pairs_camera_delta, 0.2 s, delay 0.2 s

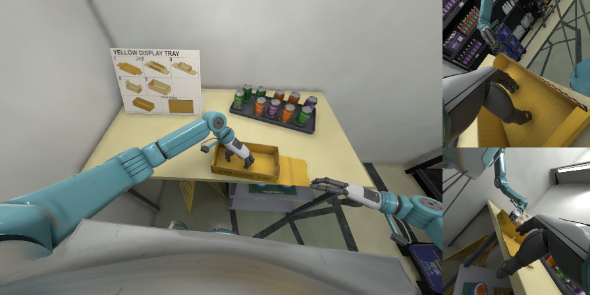R 363 164 523, -52 23 82, -72 -64 -28, 94, tips 15 -7 124, 21 101 126, 4 101 125. L 70 64 626, 1 56 83, -93 -29 21, 59, tips 16 -9 124, 21 -82 125, 3 -82 125. Base. Camera 1419, 0 -57 -82

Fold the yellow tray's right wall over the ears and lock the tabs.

R: position x=+26 y=+49 z=+48 rotation rx=+3.9 ry=-4.4 rz=+6.7 grip=-1 thumb thumb_x=+0 thumb_y=+0 thumb_z=+0 index index_x=+0 index_y=-1 index_z=+0 middle middle_x=+0 middle_y=+1 middle_z=+0 | L: position x=-3 y=+8 z=+8 rotation rx=-0.6 ry=+0.2 rz=+0.2 grip=-3 thumb thumb_x=-1 thumb_y=-3 thumb_z=+0 index index_x=+0 index_y=+0 index_z=+0 middle middle_x=+0 middle_y=-1 middle_z=+1 | base forward=+0 left=+0 turn_left=+0.0
